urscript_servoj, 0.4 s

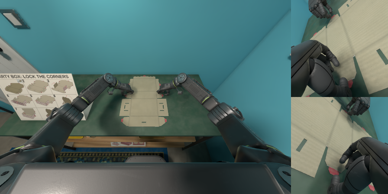R joints 49 27 -53 60 89 -64 -68, 579 -130 9, 1 7 -100, 19 98 7, 16, tips 13 19 91, 14 57 92, 5 37 63, -8 34 55, -18 33 50. L joints 48 27 -52 60 89 -64 -68, 579 132 9, 1 -7 -100, -19 98 -7, 15, tips 14 -19 90, 14 -57 91, 5 -37 63, -9 -33 56, -18 -33 50. Torso joints 725. Base. Head 0 54. Camera 128 0 605, 58 0 -81, 0 -100 0
servoj([0.8490, 0.4716, -0.9201, 1.0406, 1.5619, -1.1138, -1.1839]) # right
rq_move(206) # right
set_thumb([0.013, 0.019, 0.091]) # right
set_index([0.014, 0.057, 0.092]) # right
set_middle([0.005, 0.037, 0.063]) # right
set_ring([-0.008, 0.034, 0.055]) # right
set_little([-0.018, 0.033, 0.050]) # right
servoj([0.8392, 0.4743, -0.9050, 1.0482, 1.5503, -1.1163, -1.1846]) # left
rq_move(206) # left
set_thumb([0.014, -0.019, 0.090]) # left
set_index([0.014, -0.057, 0.091]) # left
set_middle([0.005, -0.037, 0.063]) # left
set_ring([-0.009, -0.033, 0.056]) # left
set_little([-0.018, -0.033, 0.050]) # left
set_torso([0.725])
set_base([0.000, 0.000, 0.0000])
set_head([0.0004, 0.9433])

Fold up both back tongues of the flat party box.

servoj([0.8445, 0.4550, -0.9171, 1.0044, 1.5641, -1.1061, -1.2248]) # right
rq_move(221) # right
set_thumb([0.014, 0.022, 0.090]) # right
set_index([0.014, 0.056, 0.091]) # right
set_middle([0.006, 0.036, 0.063]) # right
set_ring([-0.009, 0.034, 0.055]) # right
servoj([0.8426, 0.4527, -0.9054, 1.0076, 1.5539, -1.1182, -1.2204]) # left
rq_move(224) # left
set_thumb([0.014, -0.022, 0.090]) # left
set_index([0.015, -0.055, 0.090]) # left
set_middle([0.006, -0.036, 0.063]) # left
set_ring([-0.009, -0.034, 0.055]) # left
set_little([-0.018, -0.032, 0.050]) # left
set_base([0.000, 0.000, 0.0001])
set_head([0.0001, 0.9408])
